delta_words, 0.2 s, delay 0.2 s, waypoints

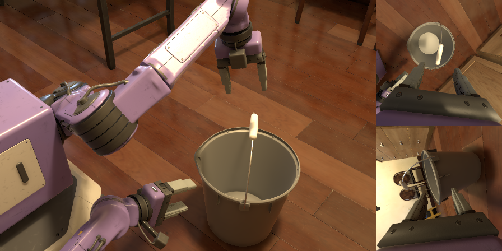R -7 756 590, 74 38 56, -29 93 -24, 60. L 132 526 727, 25 97 2, 96 -24 -16, 70. Camera 1048, 0 67 74, 100 0 0

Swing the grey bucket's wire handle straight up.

R left 40 up 20 near 30 tipaway 0 L up 1 tipleft 1
